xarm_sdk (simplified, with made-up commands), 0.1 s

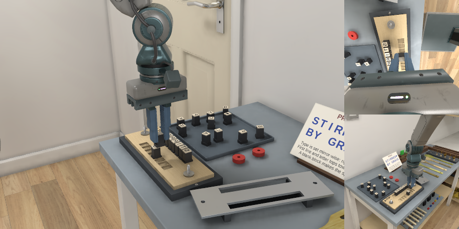R 493 -22 85, -1 0 -100, -99 -12 1, 14. Base. Camera 283 -721 440, 30 87 -39, 94 -34 -5
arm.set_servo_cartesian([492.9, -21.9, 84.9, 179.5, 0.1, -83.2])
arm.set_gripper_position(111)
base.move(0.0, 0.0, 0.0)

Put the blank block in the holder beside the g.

arm.set_servo_cartesian([492.9, -21.8, 82.8, 179.6, 0.0, -83.1])
arm.set_gripper_position(3)
